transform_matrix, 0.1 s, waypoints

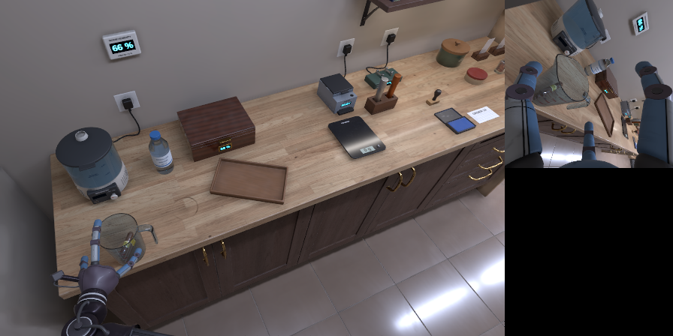R 760 681 1117, 93 -23 -28, -8 -87 48, 142, tips 0 -82 147, 71 41 147, -71 41 147. Camera 260 486 1934, 57 -26 -78, -40 -92 1
matrix: 0.353 -0.076 0.932 0.760 0.427 -0.874 -0.233 0.681 0.832 0.480 -0.276 1.117; gripper: 0.142; thumb: 0.000 -0.082 0.147; index: 0.071 0.041 0.147; middle: -0.071 0.041 0.147

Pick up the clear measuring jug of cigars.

matrix: 0.340 -0.084 0.937 0.760 0.430 -0.872 -0.234 0.682 0.836 0.483 -0.260 1.069
